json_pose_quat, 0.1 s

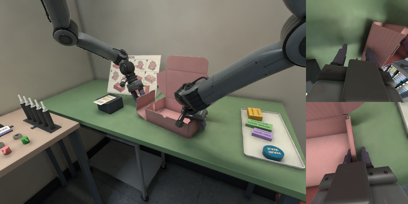R 295 -155 27, 45 -19 -87, -19 -98 11, 28. L 362 209 54, -8 -41 -91, -18 -89 42, 59. Base. Camera -307 -278 445, 77 47 -44, 49 -87 -7
{"right": {"position": [0.295, -0.155, 0.027], "rotation": [0.077, 0.965, -0.080, 0.238], "gripper": 0.028}, "left": {"position": [0.362, 0.209, 0.054], "rotation": [0.215, 0.971, -0.099, -0.022], "gripper": 0.059}, "base": [0.000, 0.000, 0.000]}

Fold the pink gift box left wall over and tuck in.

{"right": {"position": [0.295, -0.154, 0.018], "rotation": [0.086, 0.961, -0.083, 0.251]}, "left": {"position": [0.356, 0.186, 0.075], "rotation": [0.216, 0.971, -0.099, -0.022], "gripper": 0.060}}
